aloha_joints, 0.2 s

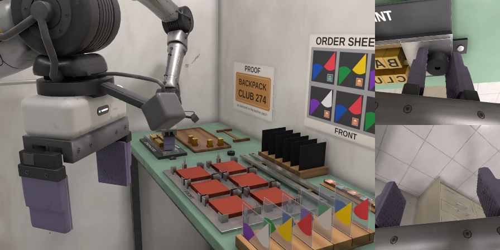R joints 5 47 4 105 50 -108 9, 410 -485 1170, 0 0 -100, 0 -100 0, 94. L joints 22 71 -103 112 14 -40 -70, 119 392 923, 0 0 -100, 45 -89 0, 27. Torso joints 649. Base. Camera 626 -766 1326, -34 91 -25, 94 35 -2
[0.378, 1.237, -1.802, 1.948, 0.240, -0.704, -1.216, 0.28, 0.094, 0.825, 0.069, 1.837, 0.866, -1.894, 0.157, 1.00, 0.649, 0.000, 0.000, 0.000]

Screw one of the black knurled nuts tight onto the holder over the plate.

[0.472, 1.228, -1.917, 1.948, 0.221, -0.693, -1.643, 0.00, 0.094, 0.824, 0.069, 1.837, 0.866, -1.893, 0.157, 1.00, 0.649, 0.000, 0.000, 0.000]
